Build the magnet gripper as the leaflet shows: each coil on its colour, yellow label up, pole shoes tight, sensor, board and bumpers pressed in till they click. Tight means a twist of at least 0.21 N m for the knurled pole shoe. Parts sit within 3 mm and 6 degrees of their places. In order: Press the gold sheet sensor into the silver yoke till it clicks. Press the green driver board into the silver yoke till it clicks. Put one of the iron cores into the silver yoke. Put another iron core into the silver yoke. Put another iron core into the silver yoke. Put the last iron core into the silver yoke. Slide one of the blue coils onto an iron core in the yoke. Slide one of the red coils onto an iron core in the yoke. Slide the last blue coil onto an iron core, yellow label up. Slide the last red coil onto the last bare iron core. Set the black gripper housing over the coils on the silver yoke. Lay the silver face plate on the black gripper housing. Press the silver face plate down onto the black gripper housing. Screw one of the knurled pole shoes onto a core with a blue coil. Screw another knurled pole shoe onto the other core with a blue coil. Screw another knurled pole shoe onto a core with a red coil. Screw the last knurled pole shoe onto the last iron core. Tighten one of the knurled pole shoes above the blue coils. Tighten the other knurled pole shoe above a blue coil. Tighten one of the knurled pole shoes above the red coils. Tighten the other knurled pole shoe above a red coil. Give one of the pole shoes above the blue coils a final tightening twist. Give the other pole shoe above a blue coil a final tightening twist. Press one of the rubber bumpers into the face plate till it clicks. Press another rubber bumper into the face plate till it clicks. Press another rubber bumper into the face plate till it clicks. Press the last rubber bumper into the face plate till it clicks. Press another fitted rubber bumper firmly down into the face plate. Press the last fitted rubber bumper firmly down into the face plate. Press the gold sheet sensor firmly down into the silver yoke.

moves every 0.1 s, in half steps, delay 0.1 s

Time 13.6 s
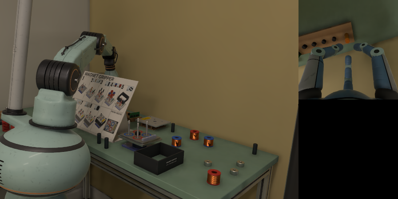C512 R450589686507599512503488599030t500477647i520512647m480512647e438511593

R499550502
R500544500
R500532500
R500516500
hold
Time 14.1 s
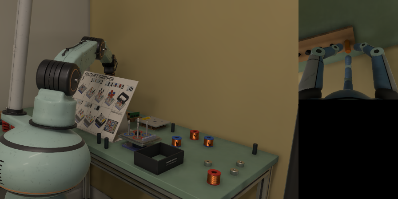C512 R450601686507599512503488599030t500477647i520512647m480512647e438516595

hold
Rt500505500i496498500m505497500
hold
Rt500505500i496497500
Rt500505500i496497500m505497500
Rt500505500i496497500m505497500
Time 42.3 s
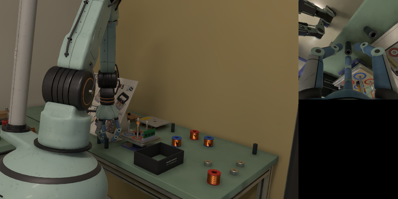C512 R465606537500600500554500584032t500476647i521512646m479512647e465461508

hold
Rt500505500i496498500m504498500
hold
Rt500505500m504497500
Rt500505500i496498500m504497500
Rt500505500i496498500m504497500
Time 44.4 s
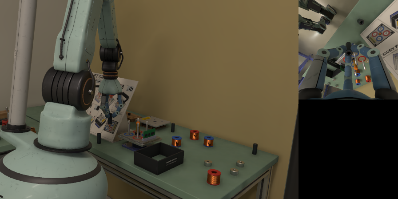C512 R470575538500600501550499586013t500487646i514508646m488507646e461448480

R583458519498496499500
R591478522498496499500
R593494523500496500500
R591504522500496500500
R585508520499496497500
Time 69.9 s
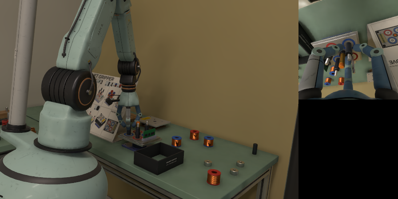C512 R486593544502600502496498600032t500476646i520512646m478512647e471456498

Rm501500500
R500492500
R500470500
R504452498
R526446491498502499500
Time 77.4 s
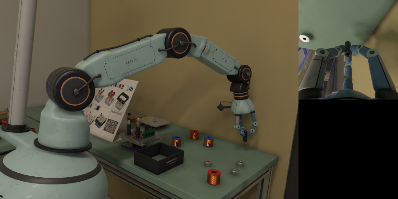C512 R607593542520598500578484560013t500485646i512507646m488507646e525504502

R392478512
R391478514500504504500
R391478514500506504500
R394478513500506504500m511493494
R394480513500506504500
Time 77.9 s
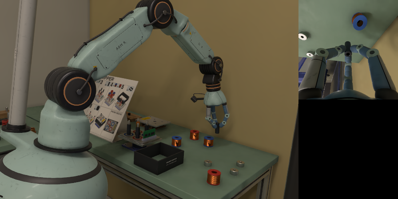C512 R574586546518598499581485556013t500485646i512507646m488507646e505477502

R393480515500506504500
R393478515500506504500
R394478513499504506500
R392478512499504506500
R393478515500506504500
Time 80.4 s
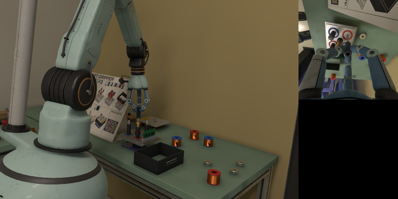C512 R496577555506600498588496547013t500485646i512507646m487507646e470455496

R500508500
R500510500
R500508500
R500504500
hold
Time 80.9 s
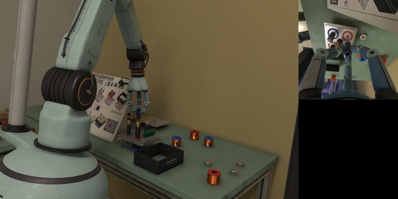C512 R496579555506600498588496547013t500485646i512507646m487507646e471456498

hold
R500522500
R498544499
R500554500
R500554500
R500542500
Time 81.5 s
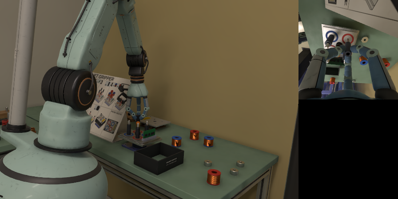C512 R496589555506600498588496547013t500485646i512507646m487507646e474461504

R500526500
R498512499
R498504499
hold
hold
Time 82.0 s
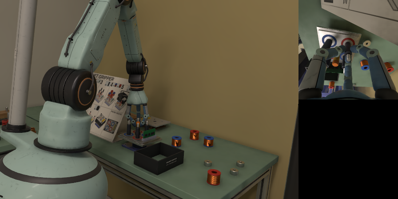C512 R496594555506600498588496547013t500485646i512507646m487507646e474462506

R500500500
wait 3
R500500500
hold
hold
Ri488491493
Rt500507497i492493495m508496496
Rt500502499i497498499m502499499
R500502500t500499500i501501500m499501500
Rt500497500i503502500m497502500
R500502500498500499500t500495500i505503500m495503500
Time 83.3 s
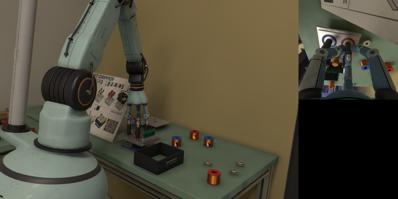C512 R496594555506600498588496547016t500484646i514508646m486508646e474462506

Rt500480500i517510500m483510500
Rt500481500i518510500m483510500
Rt500485500i514508500
Rm491504500
Rm493502500
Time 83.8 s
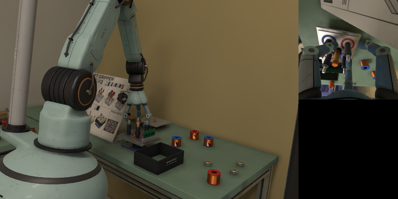C512 R496594555506600497588496547055t500463646i531518646m471519646e474462507

hold
Rm494500501
R499492497m493500501
R499470497
R506450497m494499501
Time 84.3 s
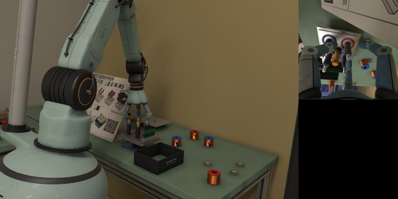C512 R496591555506600497588496547059t500463646i532519646m467521647e474461505

R531448499
R558458503502498501500m501499500
R585482504501496503500m504499499
R601504504499494502500
R605516504499494502500
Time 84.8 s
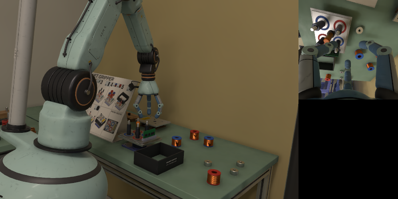C512 R513583556505600498587497549059t500463646i532519646m466518646e479461502

R605518504500494500500
R604520503500492500500
R604520503502492501500
R606520503501492503500
R605520504502492501500
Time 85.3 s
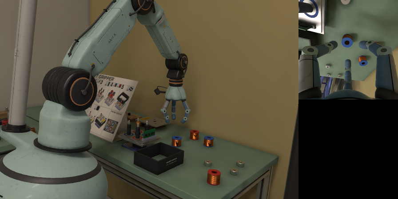C512 R542588557502600498583500555058t500463646i532519646m467518646e495472507

R604520503500492500500
R602520503500492500500
R599522503502494501500
R590526503502496501500
R571530504
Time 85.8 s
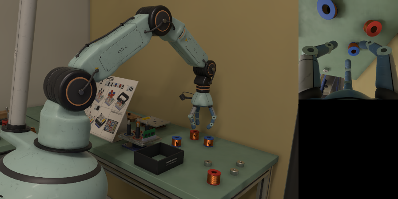C512 R567594558499600499580501560058t500463646i532519646m467518646e508486510

R549530503501498498500
R524518502
hold
hold
hold
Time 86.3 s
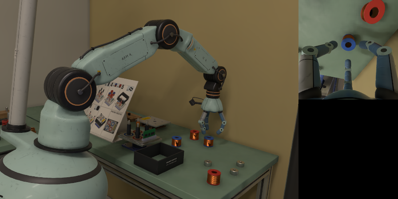C512 R576598559500600500579500561058t500463646i532519646m467518646e515497511

R500510500
R499522502
R499532502501500498500
R499534502
R498530499
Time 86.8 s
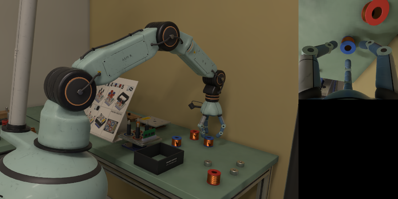C512 R576604559501600500579500561058t500463646i532519646m467518646e516499512

R500522500
R500510500
R500502500
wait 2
Rt500504500i496498500m504499500
hold
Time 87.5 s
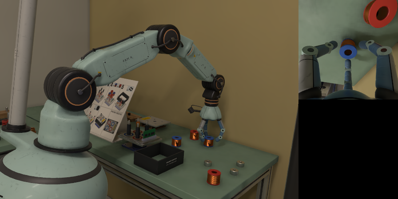C512 R576607559501600500579499561058t500463646i532519646m467518646e516501512

Ri496498500m504498500
Rt500504500i496498500m504498500
Rt500504500i496498500
Ri496498500m503498500
Rt500504500i496497500m503498500
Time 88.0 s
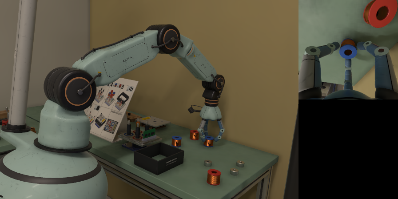C512 R576607559501600500579499561045t500470646i526516646m473516646e516501512

Rt500504500i497497500m503498500
Ri499499500m499500500
Rt500501500i497498499m503498499
Rt500505498i491495497m508495497
Rt500509496i486492494m514492494
R498490499t500510496m514492495
R497472498
R483458497500498500500
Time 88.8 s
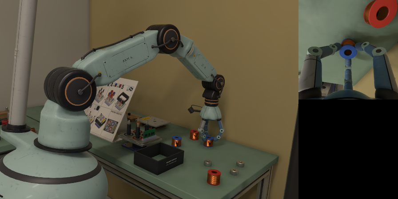C512 R575607559501600500579500561039t500473646i523513646m475514646e516500512

R460452493500494500500m513493495
R435452489500490500500
R418454486500486500500
R410458484499484502500
R409460483499482502500
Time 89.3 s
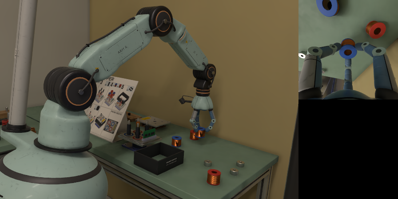C512 R560594556501600501574499568039t500473646i523513646m475514646e504480508

R407462482499480502500
R406462484499480502500
R406462484499480502500
R408462485499480502500
R406462484499480502500
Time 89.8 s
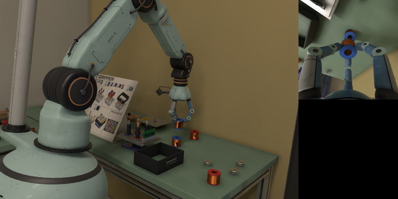C512 R535584551501600501560499580039t500473646i523513646m475514646e488464500

R406464484499482502500
R408468485499484502500
R409474483499486502500
R427492486499490502500
R458520493
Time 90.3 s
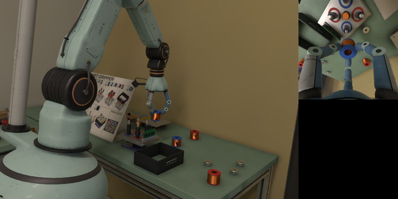C512 R510576546501600501547499588039t500473646i523513646m475514646e474454491

R482528499
R493516501
hold
hold
hold
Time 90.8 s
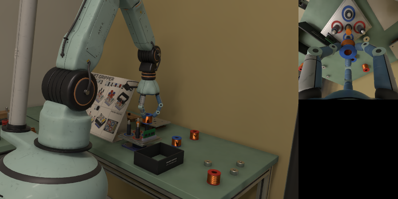C512 R505580545501600500546499589039t500473646i523513646m475514646e474455493

R502502501
R502504501501500498500
R499506502
R497508501
R500510500
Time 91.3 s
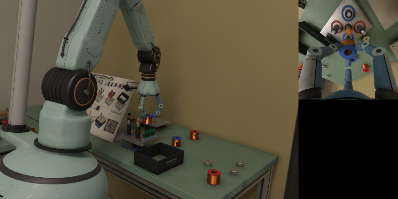C512 R505581546501600501546499589039t500473646i523513646m475514646e475455494

R500508500
R500508500
R500510500
R500508500
hold
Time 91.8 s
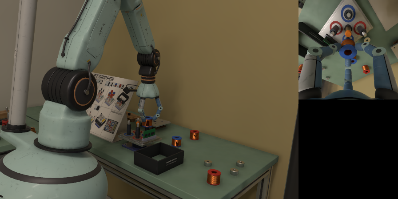C512 R506584546501600501546499589039t500473646i523513646m475514646e476457495

hold
hold
R498512499503500499500
R498524499
R499530497
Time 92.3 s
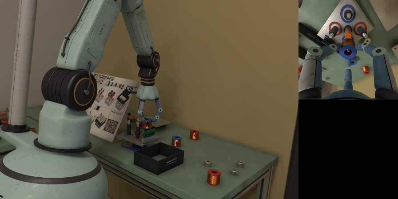C512 R505586546501600502546498589039t500473646i523513646m475514646e476457496

R500530500
R500524500
R500514500
R500506500
hold
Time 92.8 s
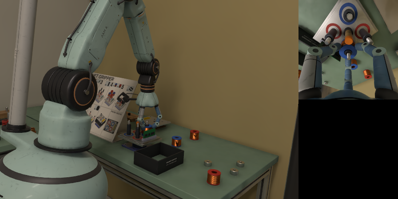C512 R505593546502600502546498589039t500473646i523513646m475514646e479460500

hold
Rt500507498i490495496m510495497
Rt500502499i496498499m503498499
Rt500499500i501501500m499501500
Rt500497500i503502500m497502500
Rt500495500i504502500m496503500
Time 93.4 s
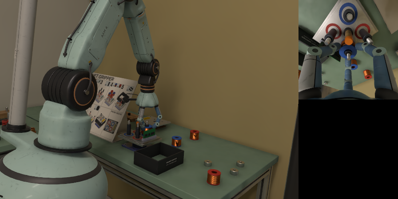C512 R505593546502600502546498589042t500471646i524514647m474515646e479460500

Rt500492500i509504500m493504500
Ri509505500m495503500
Ri509504500
Ri507503500
R498498499t500500501
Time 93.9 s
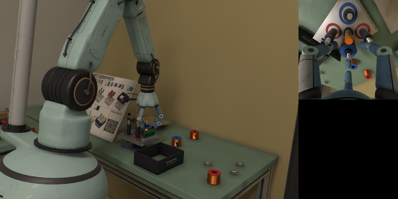C512 R506592546502600502546498589058t500463646i532520646m468519646e479460500

R498494499
R498474499i505500500
R502452497i503499500
R516444479i501498500
R533452459i497498500
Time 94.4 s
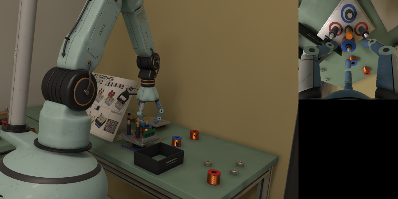C512 R506585545502600502546497589061t500464647i537520646m468519646e476457496

R551476439i496498500
R561502424497502501500i496499500
R568514417497504501500
R569518415
R566520416498504499500
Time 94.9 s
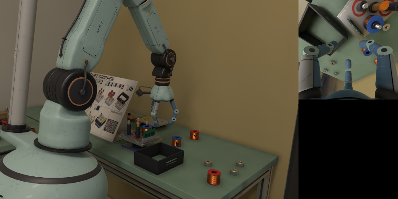C512 R523583524500600502547498588058t500464647i533519646m468519646e480454486

R566520416
R568518417498504499500
R568518417497504501500
R567520414496504500500
R566520416
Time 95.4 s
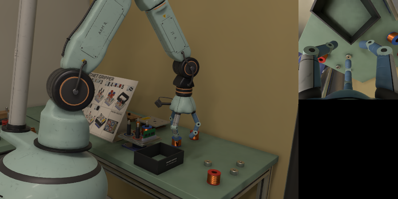C512 R541588501499600501551499586058t500464647i532519646m468519646e490457481

R566520416498502499500
R566520416498504499500
R564522419
R560526426497502498500
R549530438
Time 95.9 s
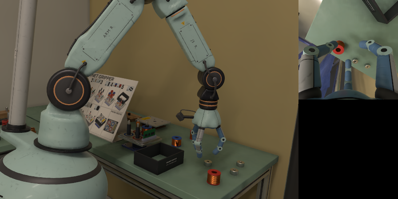C512 R557593481499600501552499585058t500464647i532519646m468519646e501462476

R534530457498502499500
R519520479
hold
hold
hold
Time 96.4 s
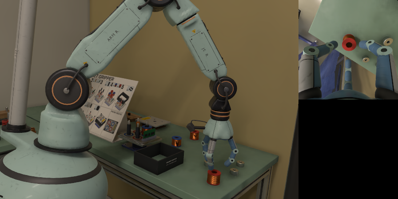C512 R563598473500600500553500585058t500464647i532519646m468519646e509467472

R501510503
R500522504
R500534504
R499538502
R500534500
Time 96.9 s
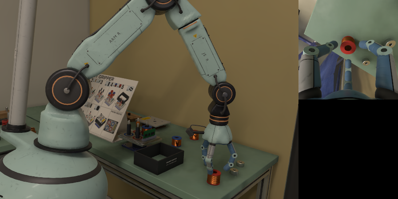C512 R563603474500600500553500585058t500464647i532519646m468519646e512469473

R501522498
R500512500
hold
R500500500
hold
Rt500506499i496498500m504498500
hold
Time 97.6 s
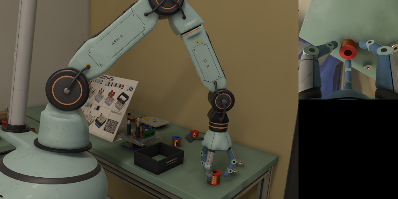C512 R563607474500600500553500585058t500464647i532519646m468519646e515473473

Rt500506500i496498500m504498500
Rt500504500i496498500m504498500
Rt500504500i496498500m504498500
Rt500505500i496498500m504498500
Rt500505500i496498500m504497500
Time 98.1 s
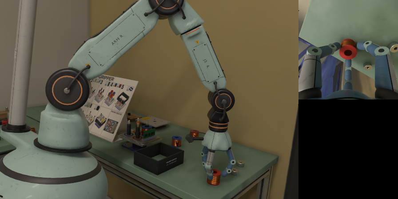C512 R563607474500600500553500585044t500472646i526515646m473516646e515473473

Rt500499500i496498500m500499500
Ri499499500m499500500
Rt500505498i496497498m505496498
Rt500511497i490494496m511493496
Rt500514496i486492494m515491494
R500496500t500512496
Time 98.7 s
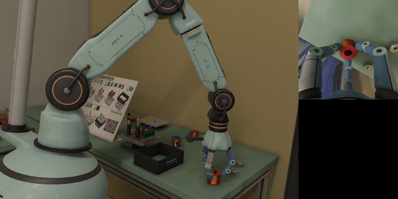C512 R563607474500600500553500585039t500474646i524514646m475515646e515473473

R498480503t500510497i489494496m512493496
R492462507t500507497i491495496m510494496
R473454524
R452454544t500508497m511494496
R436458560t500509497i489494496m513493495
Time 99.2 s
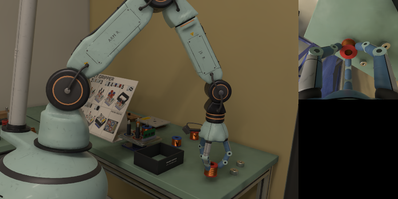C512 R557599479500600500553500585039t500474646i524513646m474514646e506465475

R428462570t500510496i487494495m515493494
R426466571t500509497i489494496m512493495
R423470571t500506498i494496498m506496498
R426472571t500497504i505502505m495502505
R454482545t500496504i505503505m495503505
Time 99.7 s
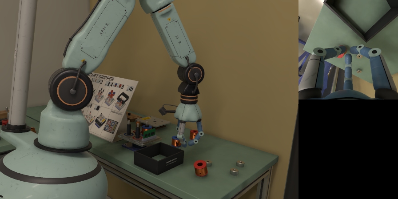C512 R539590496501600499553500585010t500486642i511506641m489506641e492458480

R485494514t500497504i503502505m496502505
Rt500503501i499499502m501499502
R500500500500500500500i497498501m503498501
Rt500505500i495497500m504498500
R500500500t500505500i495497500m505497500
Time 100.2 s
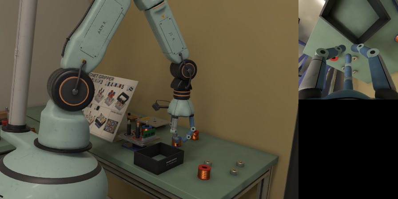C512 R535588500501600499553500585014t500486647i513507647m487508647e487456481

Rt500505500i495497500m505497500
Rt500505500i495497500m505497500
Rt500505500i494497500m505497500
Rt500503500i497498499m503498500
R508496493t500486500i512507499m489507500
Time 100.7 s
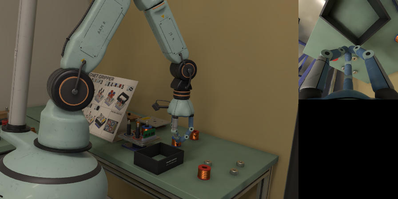C512 R535589500500600499553500585001t500492647i507504648m492505647e487456481

R522492481t500477500i523513499m478513499
R536496470t500473499i524514499m477514499
R544506463i517510500
R547514462
R545520461500500500500t500497500
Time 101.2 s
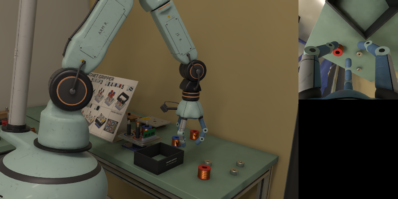C512 R545589492500600500553500585055t500464646i531518647m470518646e493458479

R545522461
R544524463m499500500
R537528468
R529534473
R519526483
